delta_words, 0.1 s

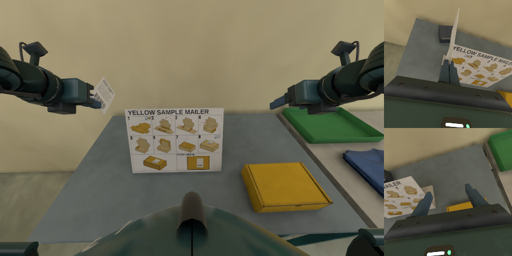R 292 213 329, 1 75 67, 100 -1 -1, 80. L -294 212 332, 2 74 68, 100 -6 3, 0. Base. Head 0 43. Camera 574, 0 68 73, 100 0 0

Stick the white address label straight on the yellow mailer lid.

R right 0 L right 4 near 1 tipnear 1 cw 1 tipleft 3 close 1 B500500500
